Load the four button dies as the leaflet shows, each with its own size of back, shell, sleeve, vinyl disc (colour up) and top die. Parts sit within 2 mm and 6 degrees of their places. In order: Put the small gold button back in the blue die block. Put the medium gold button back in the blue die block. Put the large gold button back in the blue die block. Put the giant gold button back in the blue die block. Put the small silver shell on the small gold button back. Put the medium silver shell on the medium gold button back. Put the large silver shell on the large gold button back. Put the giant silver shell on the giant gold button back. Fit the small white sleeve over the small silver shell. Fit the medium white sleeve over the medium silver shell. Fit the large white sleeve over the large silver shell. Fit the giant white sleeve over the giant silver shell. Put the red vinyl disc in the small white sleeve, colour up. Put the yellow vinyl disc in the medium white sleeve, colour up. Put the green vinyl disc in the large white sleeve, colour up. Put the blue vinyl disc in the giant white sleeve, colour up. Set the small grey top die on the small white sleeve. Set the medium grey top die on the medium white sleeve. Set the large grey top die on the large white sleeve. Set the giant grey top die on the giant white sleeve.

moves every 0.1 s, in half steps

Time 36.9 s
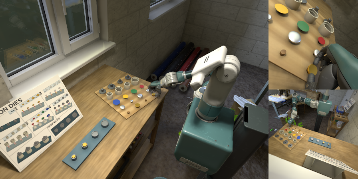C540 R547712492500600500430500571013t517526607i518565608m506543569r490540561l479540556e640631463

hold
Rm500500497r500501497l500501498
hold
Rm500500497r500501497l500501498
hold
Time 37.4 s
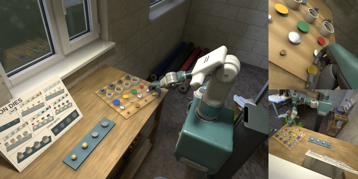C540 R547712492500600500430500571013t517527607i518565608m506543564r490541557l478541553e640631463

hold
R494480490m500501499r500501499l500501498
R482458481500498500500
R457452457500496502500
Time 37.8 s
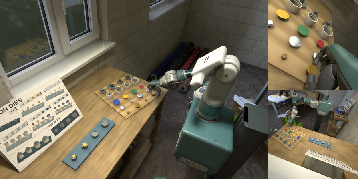C540 R545707489500600500430500571013t517527607i518565609m506544563r490542556l478542551e640630463

R433462435500494500500
R419474419500490500500
R415484416500486500500
R416492414500484500500
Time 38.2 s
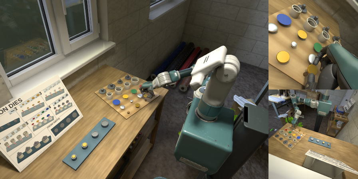C540 R529702473500600500424500565013t517527607i518565609m506544563r490542556l478542551e629633470

R418496415500482500500t500504497i501493497m500501499r500501500
R416498414500482502500t500502498i501495498m500501500l501500501
R418500415500482502500i501496498m500500501r500500501l501499502e396520533
R418500415500482500500m500499503r500499502e385516526
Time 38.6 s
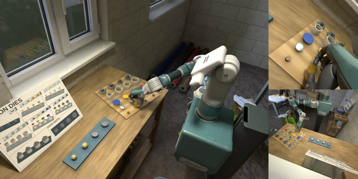C540 R512702457500600500417500555013t518527607i518565609m506545564r490543557l478541552e609638479

R418498415500482500500r500499502l500499502e382512519
R418498415500482502500m500500502
R418498415500482502500
R419498415500482500500
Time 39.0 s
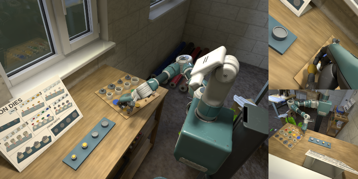C540 R497702442500600500411500546013t518527607i518565608m506544566r490542558l478541553e584641481

R418500413500482500500
R418498413500482502500
R418498415500482502500
R419498415500484502500e396502463
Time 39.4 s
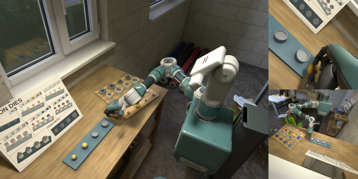C540 R480702425500600500406500534013t518527607i518565608m506544566r490542558l478541553e560644476

R419498415500484502500
R419500415500484500500i501495498r500500501
R420500419500486500500t500503498i501494498r499500500
R434500431500492502500m500500499r500501499l501500499
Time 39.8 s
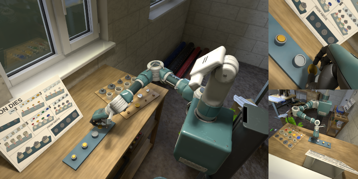C540 R461702406500600500403500523013t518527607i518565609m506544566r490542559l478541553e540644466

R451500447500496502500t500504498i501493497m500500498r500501498
R474500471t500505497i501492496m500500497r500501498l500501498
Rt499503498i500494497
R500500498t499501498i500495498m500500501l500501500
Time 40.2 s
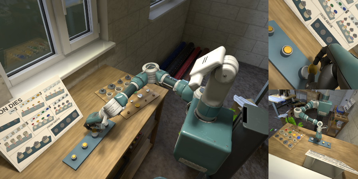C540 R456702401500600500402500522013t518527607i517565609m506544563r490543557l478542551e533645461

Rr500499501l501499501
R501502496m500500503r500499502l501499502
R501514496
R502526499
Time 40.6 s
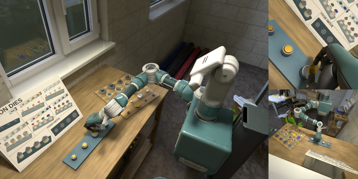C540 R456703401500600500402500522013t517527606i517565609m506544566r490542559l479541553e533646460

R502530499
R502524499
R501516496
R500510498
